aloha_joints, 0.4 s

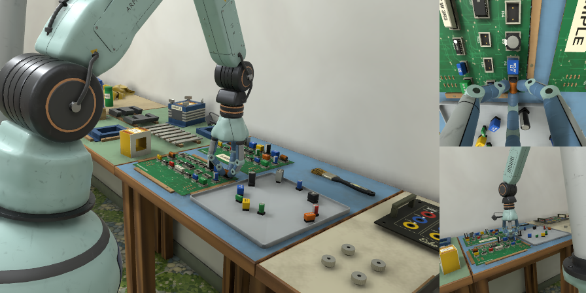R joints -22 29 111 -4 31 46, 397 181 26, -1 2 -100, 93 -35 -2, 10, tips 0 -13 146, 12 8 146, -10 6 146. Torso joints 222. Base. Camera -108 -641 411, 48 82 -31, 87 -49 3
[-0.387, 0.508, 1.940, -0.076, 0.538, 0.810, 0.07, 0.000, -0.013, 0.146, 0.012, 0.008, 0.146, -0.010, 0.006, 0.146, 0.222, 0.000, 0.000, 0.000]

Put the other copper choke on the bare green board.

[-0.387, 0.510, 1.940, -0.076, 0.537, 0.810, 0.09, 0.000, -0.015, 0.147, 0.014, 0.009, 0.146, -0.012, 0.007, 0.146, 0.222, 0.000, 0.000, 0.000]
